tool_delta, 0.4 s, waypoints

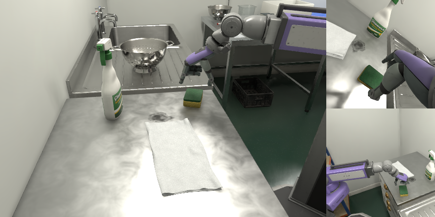R 112 390 816, 3 100 0, -98 3 20, 58, tips 15 -5 122, 15 99 120, 7 37 87, -9 32 79, -18 32 70. Camera 1379, -1 52 85, 100 1 0

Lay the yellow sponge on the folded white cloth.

R488503543500500505501t500500500i500499501m500500500r500500499l500500501
